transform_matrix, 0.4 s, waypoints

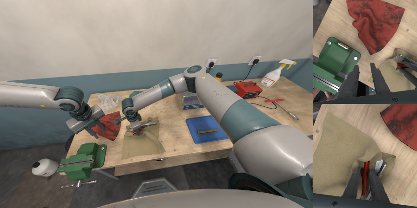R 483 74 925, 0 -1 -100, 94 33 0, 25. L 425 251 1061, 0 0 -100, 65 -76 0, 32. Base. Head -8 48. Camera 134 -9 1577, 66 -9 -75, -14 -99 0
right matrix: -0.334 0.942 -0.001 0.483 0.942 0.334 -0.008 0.074 -0.007 -0.004 -1.000 0.925; gripper: 0.025
left matrix: 0.763 0.646 -0.003 0.425 0.646 -0.763 0.004 0.251 0.000 -0.005 -1.000 1.061; gripper: 0.032
base: 0.000 0.000 0.000
head: -0.140 0.839

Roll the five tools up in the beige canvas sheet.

right matrix: -0.335 0.942 -0.001 0.482 0.942 0.335 -0.007 0.078 -0.006 -0.004 -1.000 0.919
